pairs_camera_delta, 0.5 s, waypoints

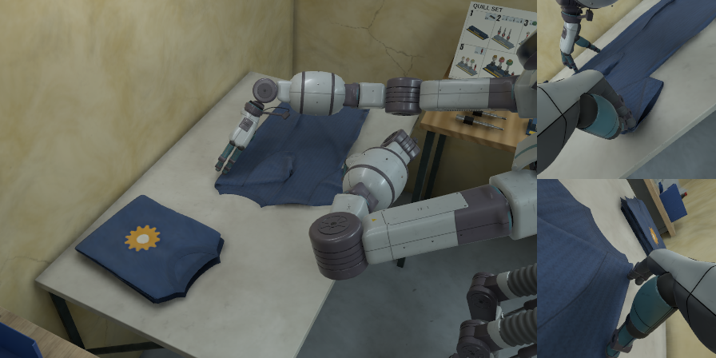R -119 -73 1836, -35 61 71, -42 57 -71, 119, tips 21 -14 152, 30 130 153, 6 130 155. L 285 27 1702, 1 75 66, 80 39 -45, 0, tips 18 -65 149, 31 -60 154, 4 -63 155. Base. Camera 1989, -1 -75 -66

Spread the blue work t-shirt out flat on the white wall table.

R: position x=+25 y=+2 z=-14 thumb thumb_x=+0 thumb_y=+0 thumb_z=+1 index index_x=+0 index_y=+0 index_z=+0 middle middle_x=+0 middle_y=+0 middle_z=+0 | L: position x=+0 y=+0 z=+0 rotation rx=+0.3 ry=-0.3 rz=+0.2 thumb thumb_x=+7 thumb_y=-16 thumb_z=-8 index index_x=-2 index_y=+15 index_z=-8 middle middle_x=+3 middle_y=+12 middle_z=-5 | base forward=+1 left=+0 turn_left=+0.0
